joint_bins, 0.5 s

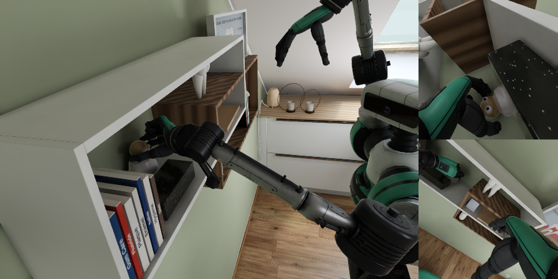R joints 163 -10 -96 28 118 -115 43, 294 50 218, 0 0 -100, 100 0 0, 96, tips 15 -12 123, 21 106 124, 4 106 125, -13 107 122, -28 104 102. L joints -44 126 67 65 134 -42 -104, 648 346 81, 94 17 -30, -18 98 0, 63, tips 15 -8 124, 24 -86 126, 6 -86 125, -10 -40 66, -22 -39 60. Torso joints 461. Camera 281 832 391, 32 -83 -46, -94 -31 -9

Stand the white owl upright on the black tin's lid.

128 128 128 128 128 128 128 255 128 128 128 128 128 128 128 128 128 128 128 128 128 128 128 128 128 128 128 128 128 128 123 128 121 128 128 135 128 129 135 128 128 128 128 128 128 128 128
